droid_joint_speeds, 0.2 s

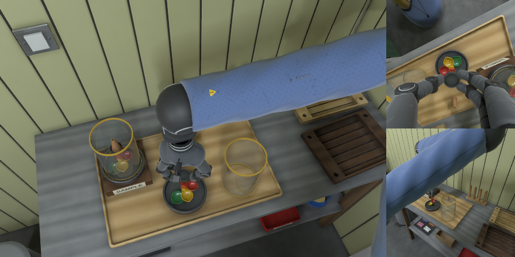R joints 13 119 -20 124 -70 20 118, 450 -645 155, -1 0 -100, 100 3 -1, 27, tips 0 -25 176, 15 25 178, -15 24 178. Torso joints 573. Base. Camera 332 -295 982, 13 -51 -85, -97 -23 -1

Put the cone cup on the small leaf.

[0.02, -0.05, -0.06, 0.03, 0.04, -0.10, 0.07, 0.92, 0.000, 0.000, 0.000, 0.000, 0.000, 0.000, 0.000, 0.000, 0.000, 0.000, 0.000, 0.000, 0.00]
